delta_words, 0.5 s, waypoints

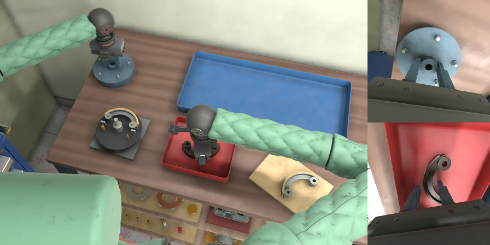R 24 1120 559, 0 100 0, -3 0 100, 40. L -294 1102 924, 0 100 0, 99 0 -14, 39. Camera 1149, -3 85 52, 100 3 0

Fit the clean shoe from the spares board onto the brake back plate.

R right 35 up 67 near 11 ccw 3 L down 1 tipaway 0 close 38
